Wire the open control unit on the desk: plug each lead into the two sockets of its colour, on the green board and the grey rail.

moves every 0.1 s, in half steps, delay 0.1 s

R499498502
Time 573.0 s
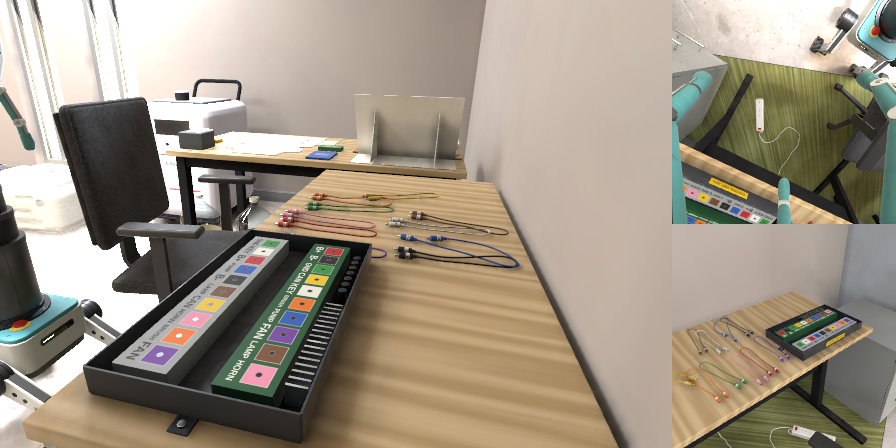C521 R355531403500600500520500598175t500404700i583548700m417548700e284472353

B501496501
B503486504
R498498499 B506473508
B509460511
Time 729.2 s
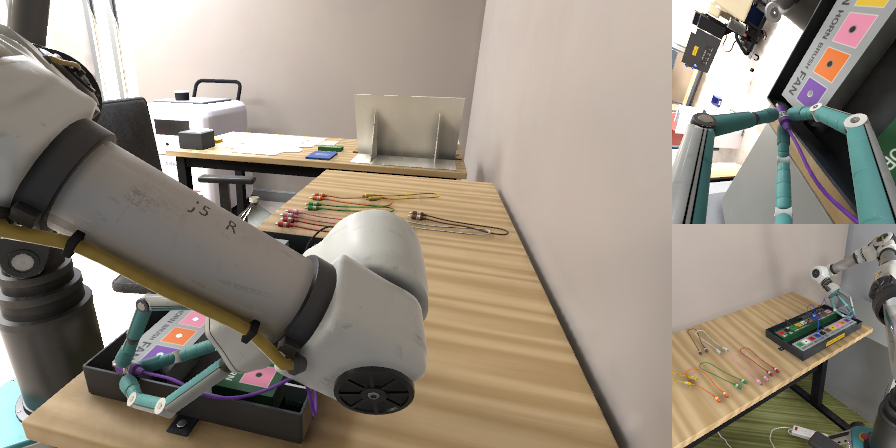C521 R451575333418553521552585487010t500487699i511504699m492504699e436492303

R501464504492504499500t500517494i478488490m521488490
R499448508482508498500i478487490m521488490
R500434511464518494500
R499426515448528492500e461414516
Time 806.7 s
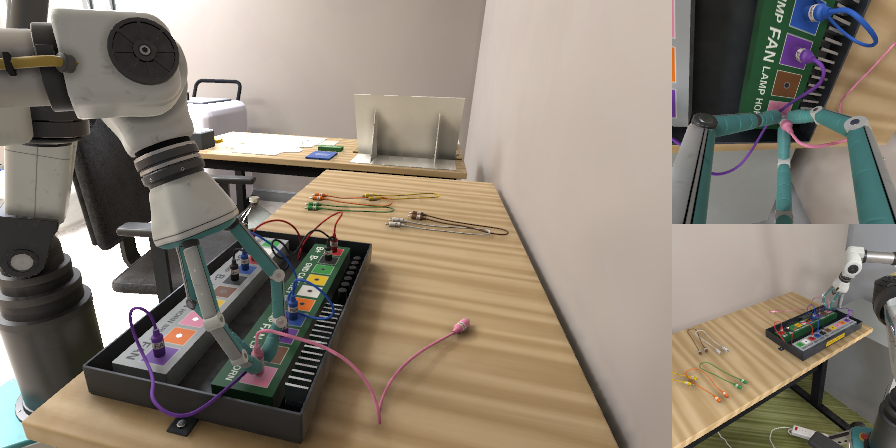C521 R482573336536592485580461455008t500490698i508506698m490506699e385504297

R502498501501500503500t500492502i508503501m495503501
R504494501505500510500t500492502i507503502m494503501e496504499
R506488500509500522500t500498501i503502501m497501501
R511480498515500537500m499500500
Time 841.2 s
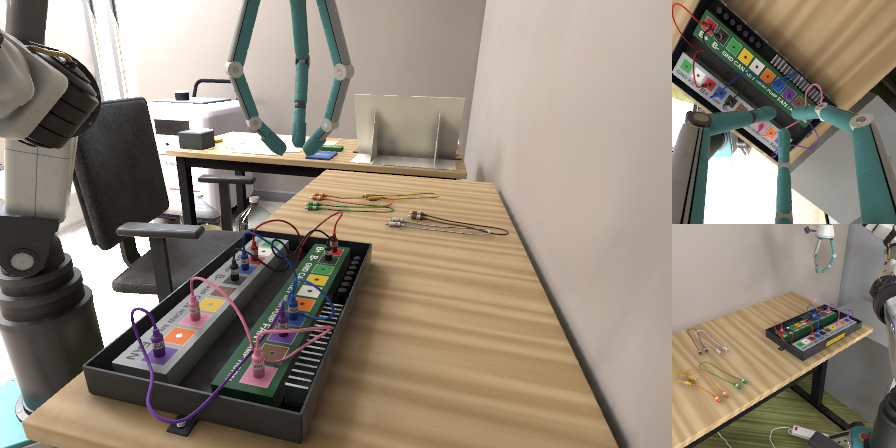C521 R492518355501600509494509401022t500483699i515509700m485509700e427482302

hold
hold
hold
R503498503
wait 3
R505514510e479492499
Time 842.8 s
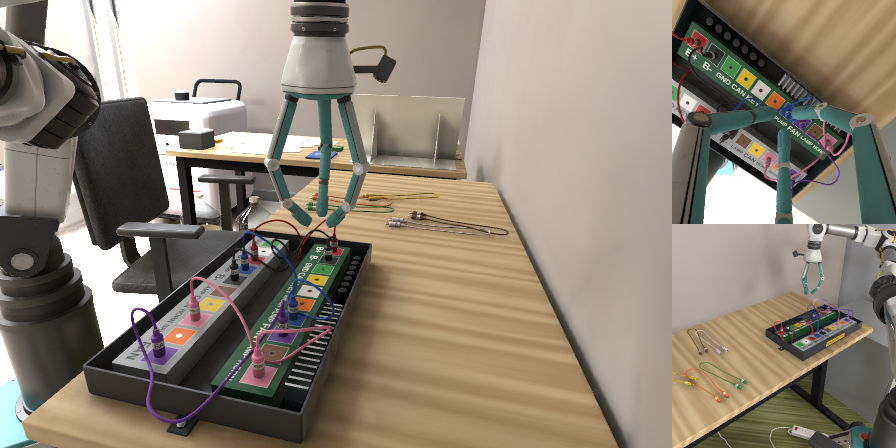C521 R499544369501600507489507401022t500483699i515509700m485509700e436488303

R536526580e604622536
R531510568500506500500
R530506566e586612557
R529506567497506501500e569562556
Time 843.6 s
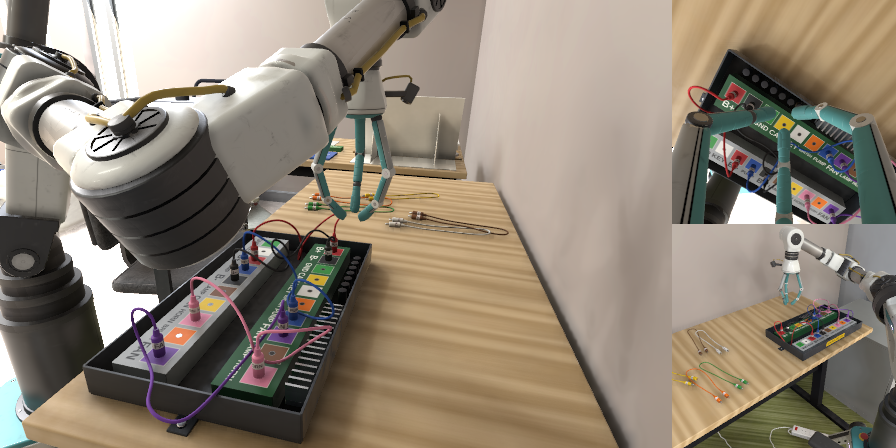C521 R511550395500600506482506402022t500483699i515509700m485509700e472521323

R551506615498508499500e567486583
R561508636497510501500e571478599
R566506646497512501500e568460604
R563506647498512499500e557442603
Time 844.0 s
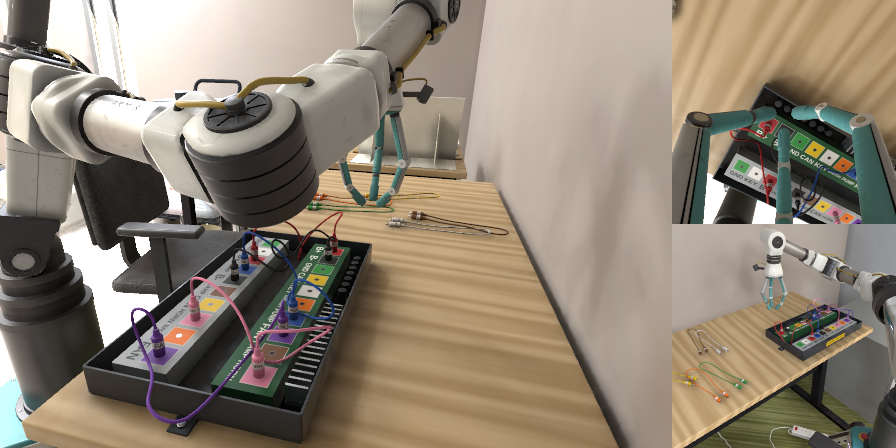C521 R520551416499600504477504403022t500483699i515509700m485509700e485519340

R564506645499512497500e547430601
R564506643499510497500e540438609
R563508641499510497500e534456620
R560518633498510499500
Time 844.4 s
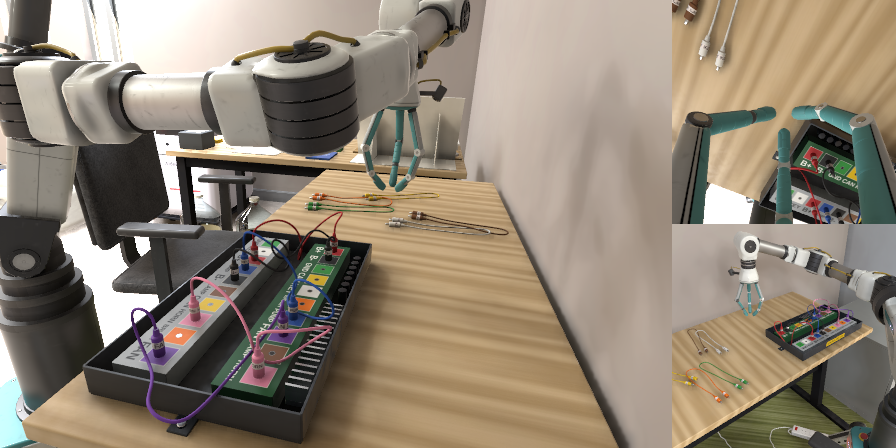C521 R532551442499600502470502405022t500483699i515509700m485509700e496508362

R554530625498510499500
R548542610499508497500
R544554598499508497500
R539560588501508498500
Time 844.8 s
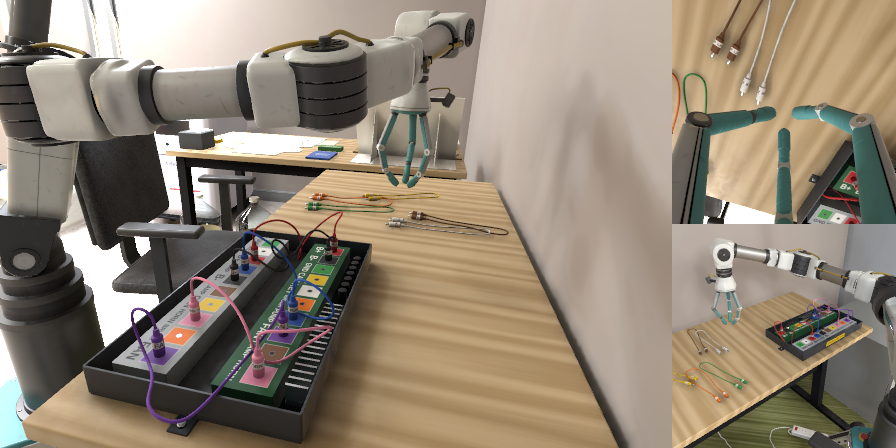C521 R541557463499600500464500407022t500483699i515509700m485509700e500505386

R537564583501506498500
R534564578501506498500
R533558571
R525546555498504499500
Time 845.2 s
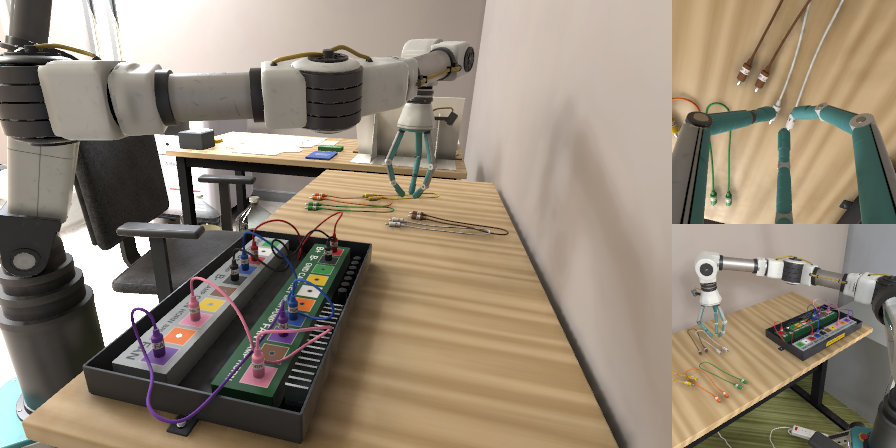C521 R548567477500600500460500408022t500483699i515509700m485509700e500509403

R518532540
R510520525
R506512513501502498500
hold
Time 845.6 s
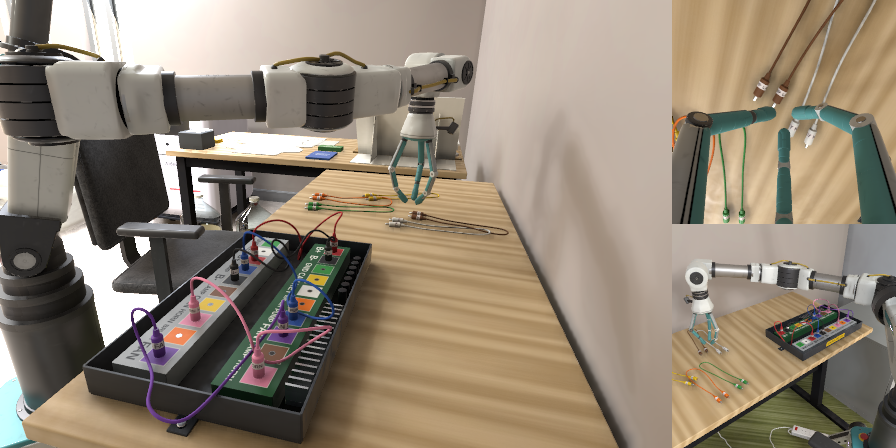C521 R551572484500600499459499409022t500483699i515509700m485509700e498510415

R501504503
hold
hold
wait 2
R502504501
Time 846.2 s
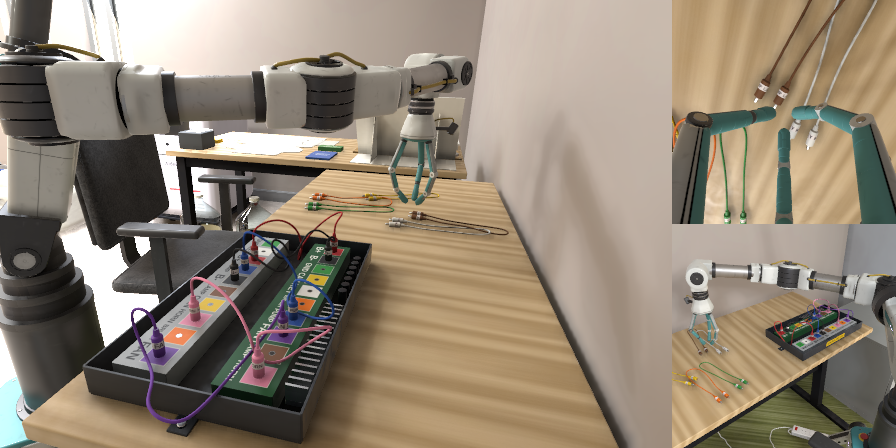C521 R551573484500600500459500409022t500483699i515509700m485509700e498510415

R502506501
hold
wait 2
R505508504
R509514505500498500500
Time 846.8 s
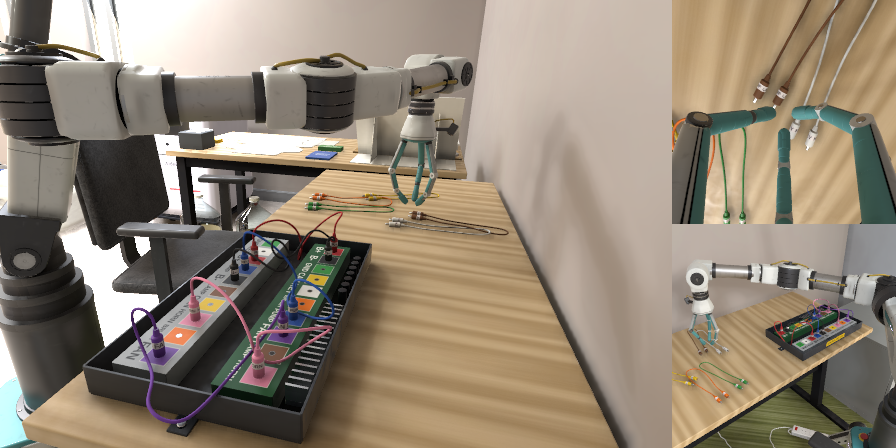C521 R551573484500600500459500409022t500483699i515509700m485509700e498510414

R514524507
R518532508
R520540509500498500500
R518542508
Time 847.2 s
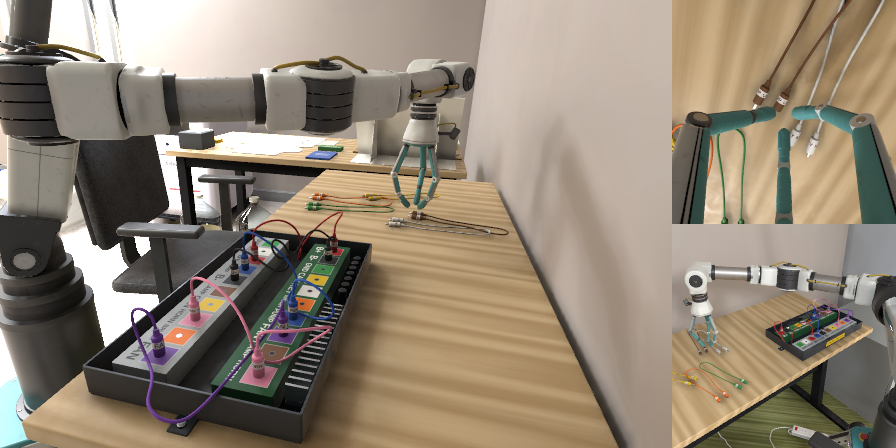C521 R553576484500600500459500409022t500483699i515509700m485509700e497512417

R511538506
R505532504
R503522503
R503516503
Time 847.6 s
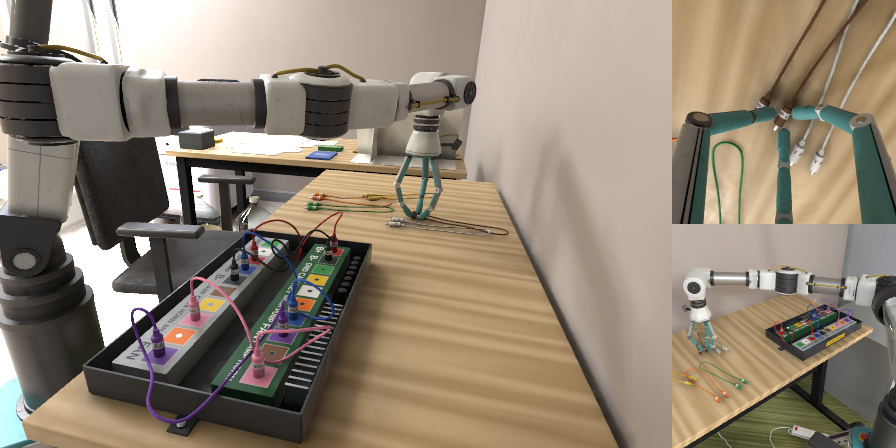C521 R555583485500600500460500408022t500483699i515509700m485509700e496514419

hold
hold
Rt500501501i498498500m503498500
Rt500504501i496497500m505497500
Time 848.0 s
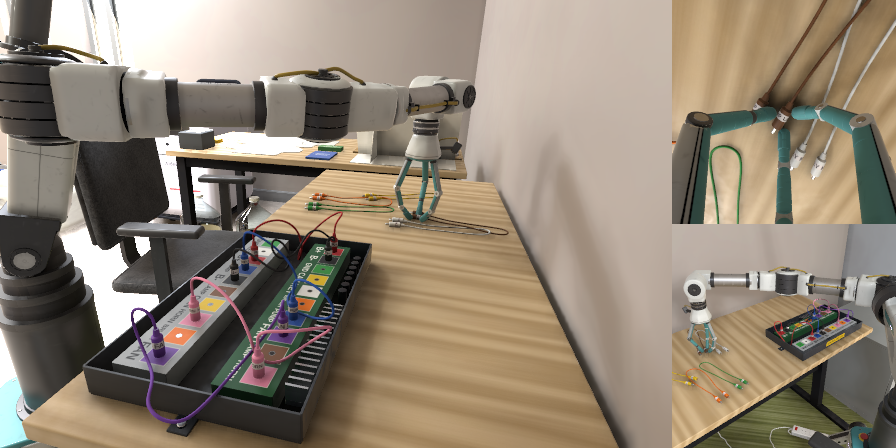C521 R555584485500600500460500408021t500483699i515509700m485509700e496515419

Rt500504500i496497500
Rt500502499i498499499m502498499
Rt500506497i493496497m506495497
Rt500510496i488492495m511492495
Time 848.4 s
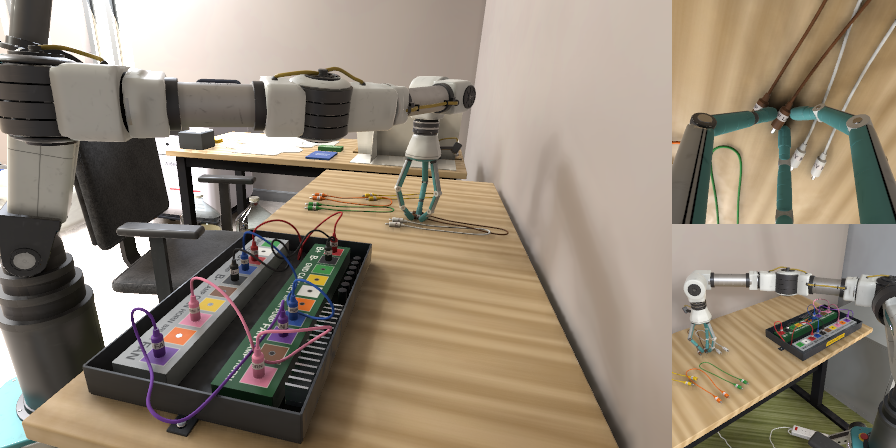C521 R555584485500600500460500408017t500485700i513508700m488507700e496515419

Rt500512496i488491495m512492495
Rt500513496i493492497m508492496
Rt500511496i492493496m508493496
R501498503
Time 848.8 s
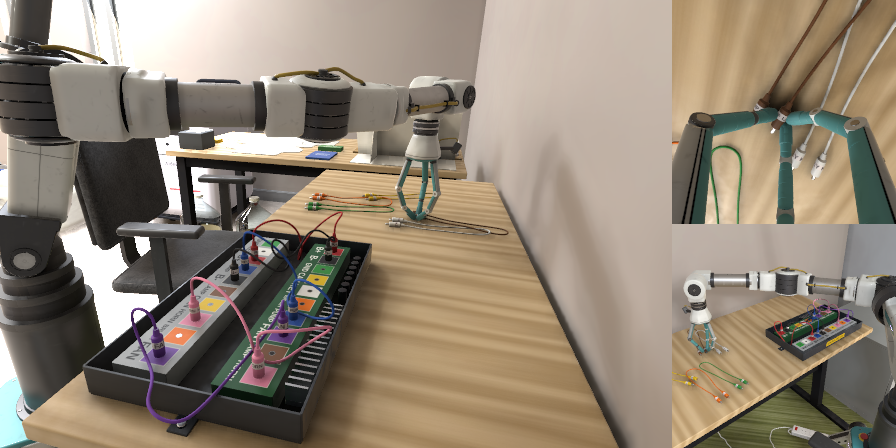C521 R555584485500600500460500408008t500486699i506506698m494506698e496515419

R501492503
R501478503
R501468503
R503462503
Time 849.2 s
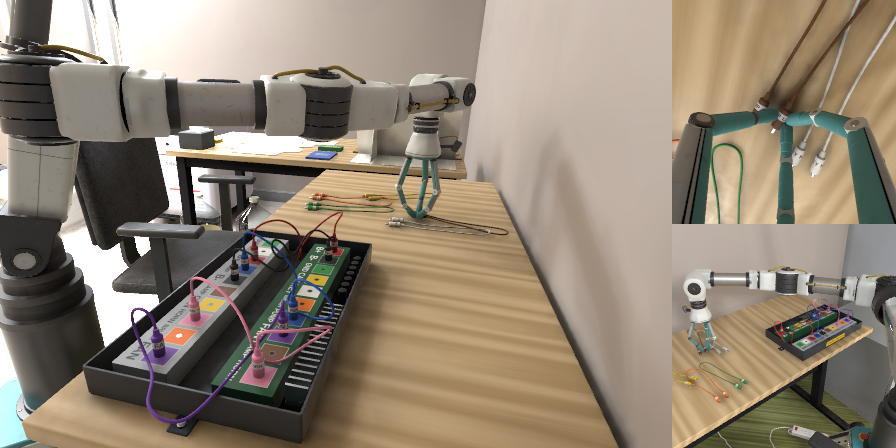C521 R555582485500600500460500408007t500486699i505506697m495506697e496514419

R503464503
R501472503
R501480503
R501490503
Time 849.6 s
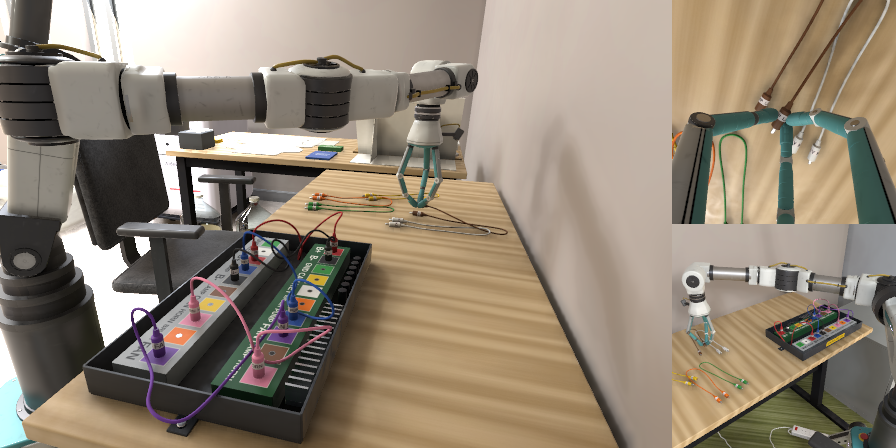C521 R555575485500600500460500408007t500486699i505506697m495506697e496511420

hold
hold
hold
hold
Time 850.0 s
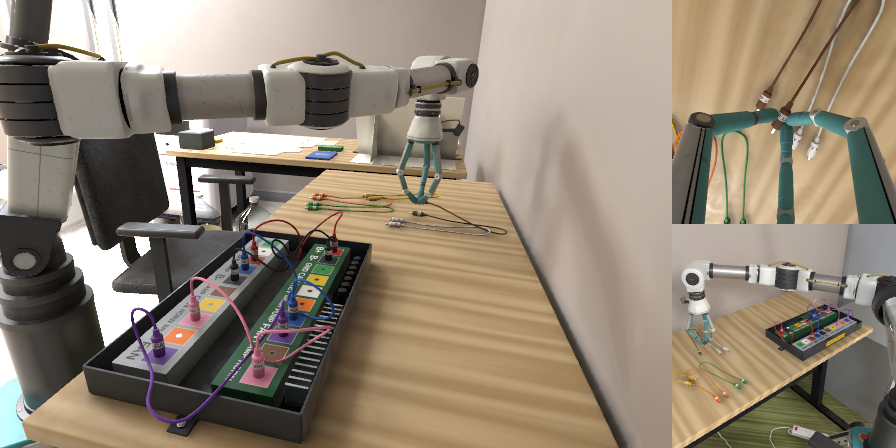C521 R555574485500600500460500408007t500486699i505506697m495506697e496510420

R501504496500498500500
R500506487500494500500
R498506470500488500500
R496508458499484502500
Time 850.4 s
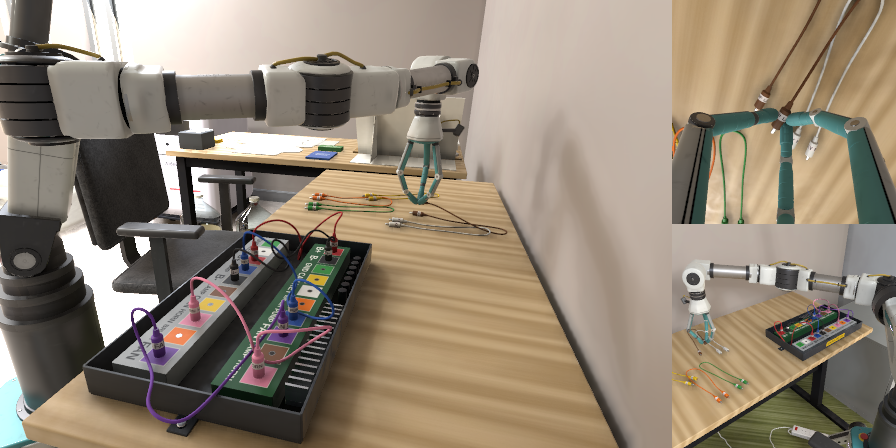C521 R555574484500600500461500408007t500486699i505506697m495506697e497510418

R496512452501484503500
R495520454501484503500
R498528463500488500500
R500534477500490500500
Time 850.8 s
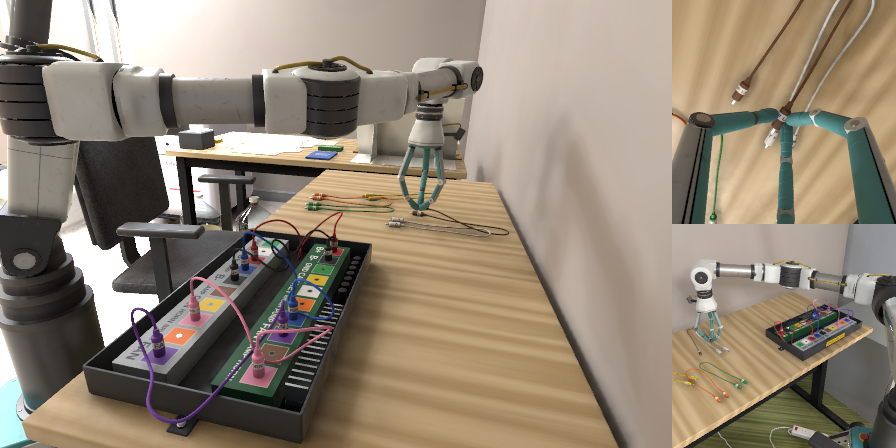C521 R554575476500600500470500404007t500486699i505506697m495506697e499512407

R501538492
R501538498
R501530503
R501522503t500511497i494493497
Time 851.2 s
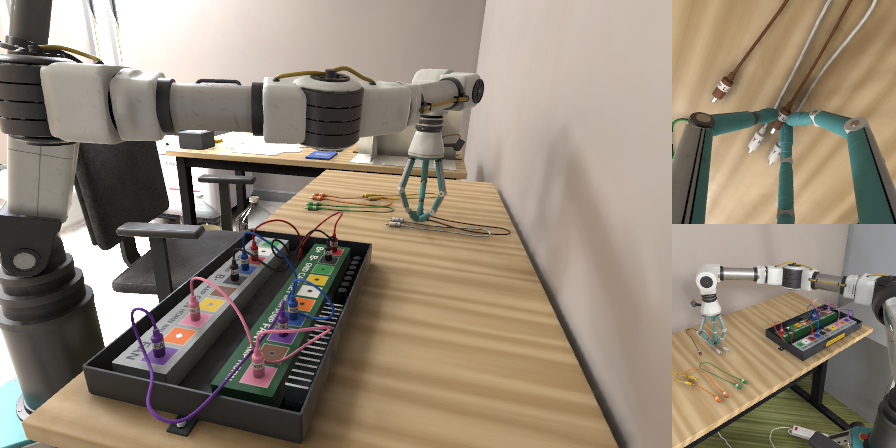C521 R553581472500600501475501403007t500486699i505506697m495506697e500515403

Rt500507498i497495498m503495498
Rt500502500i504499501m496499501
Rt500498500i509502502m491502502
Rt500498500i510502502m490502502
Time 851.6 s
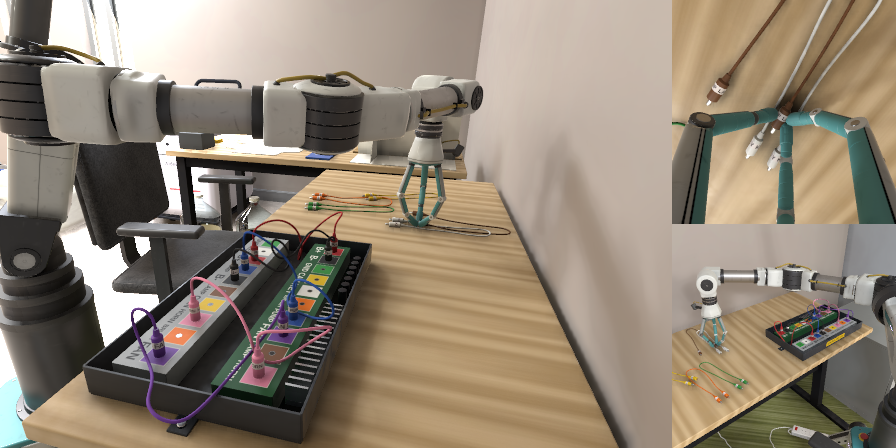C521 R553584472500600501475500403009t500485699i506507697m494507697e500517403

R501504503t500498501i508502502m492502502
Rt500499501i503501501m497501501
R501502503
R501498503i499500500m501500500
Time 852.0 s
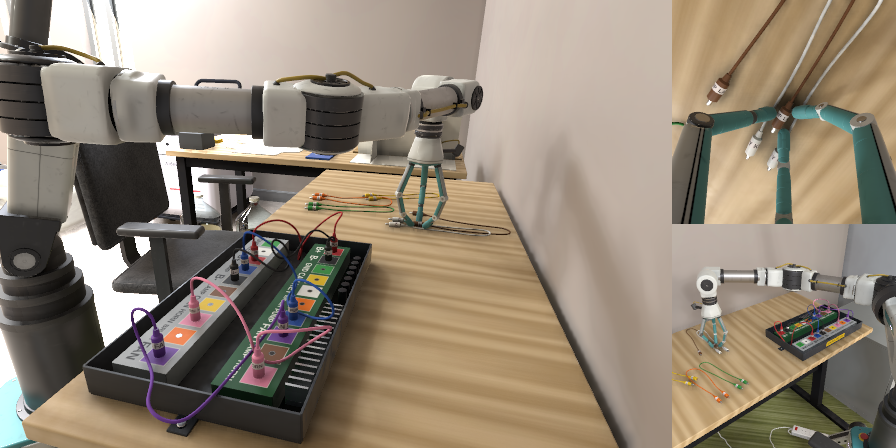C521 R553584472500600501475501403022t500483700i516509700m484509700e500517403

R501492503
R501484503t500501500i498499500m502499500
R494474504i499499500
R485462507t500503500i497498500m503498500
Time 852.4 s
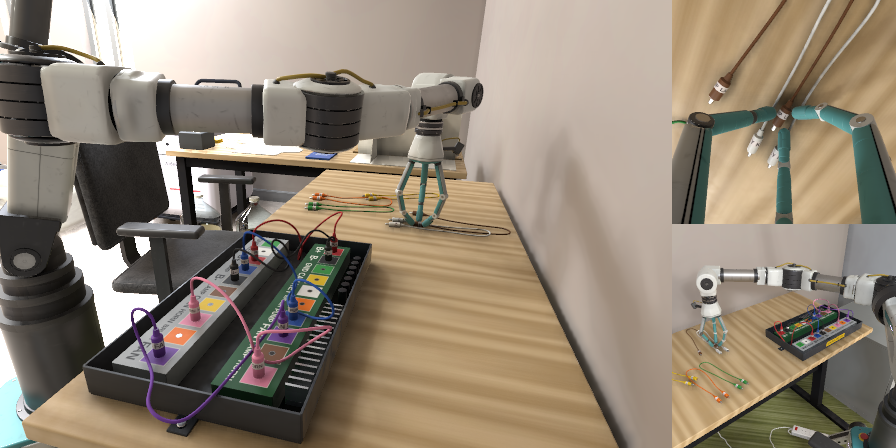C521 R553582472500600501475501403021t500483700i515509700m485509700e500516403

R468456512t500505498i495497498m505497498
R452452517500502500500t500509497i490494496m510494496
R440460521t500501500i500500501m501500500
R435468522t500501500i498499500m502499500
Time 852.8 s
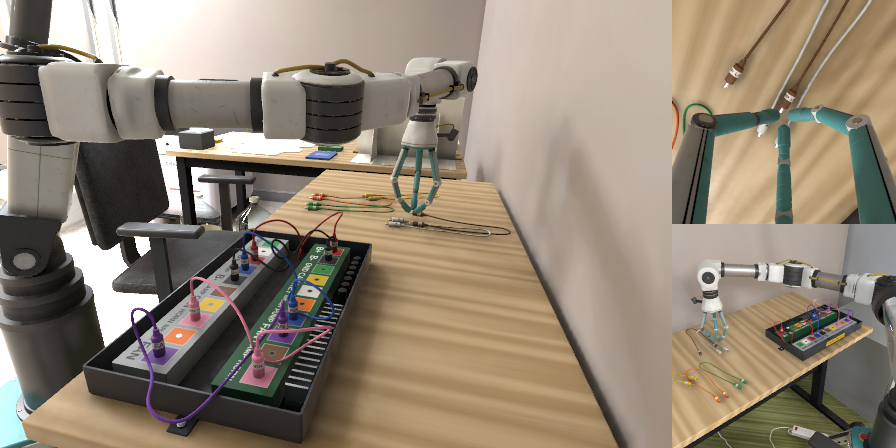C521 R548574474500600501474501403007t500490698i509505698m492505698e500512401

R448480520t500498502i502501502m498501502
R464488513t500501500i498499499m501499500
R482496509497502501500t500505499i493496498m506496498
Rt500501500i499500500m501499500
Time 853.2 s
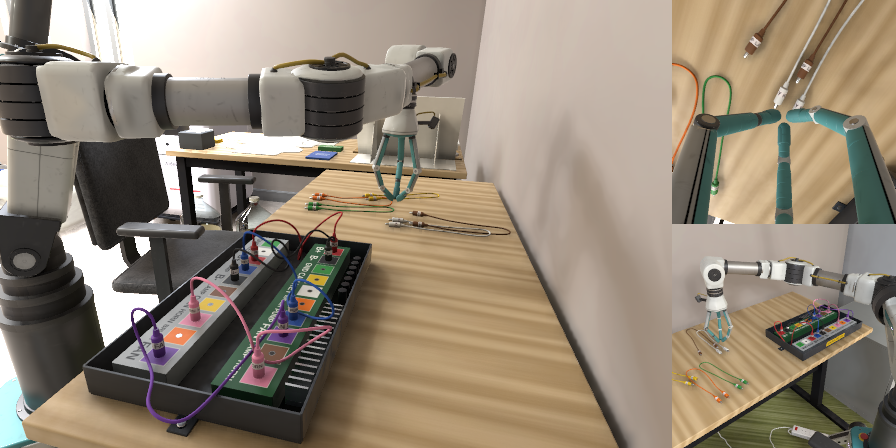C521 R538569477500600501474501403007t500489699i508505699m492505699e500511398

Rt500504499i496498499m504497499
Rt500498501i503502501m497502501
Ri503502501m497502501
R501504503
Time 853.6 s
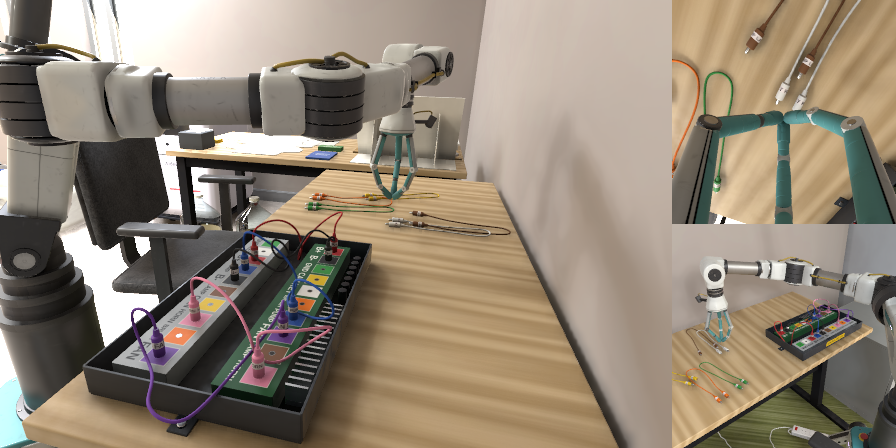C521 R537569477500600500473500404001t500492699i506503698m494503698e500511399

R505510504500498500500
R509520505500496500500
R514534507500492500500
R518546508500490500500
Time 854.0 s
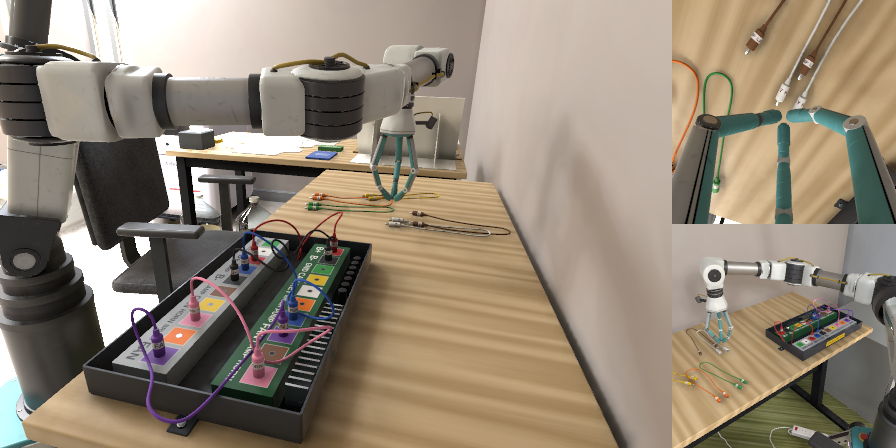C521 R538570477500600500474500403007t500490699i509505699m491505699e500511399

R519552507500490500500
R515554505500492500500
R511546506
R505536504
